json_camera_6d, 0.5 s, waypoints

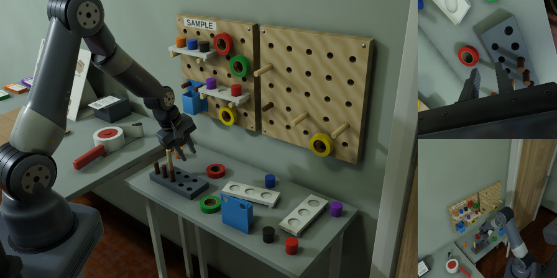R -67 45 1312, 32 72 62, -75 59 -29, 29. Camera 793, -8 -87 -48
{"arm": {"position": [-0.067, 0.045, 1.312], "rotation": [0.574, 0.371, -0.730, -0.751, 0.592, -0.290], "gripper": 0.029}}

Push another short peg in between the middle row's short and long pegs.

{"arm": {"position": [-0.122, 0.076, 1.334], "rotation": [0.534, 0.371, -0.760, -0.842, 0.320, -0.435], "gripper": 0.029}}
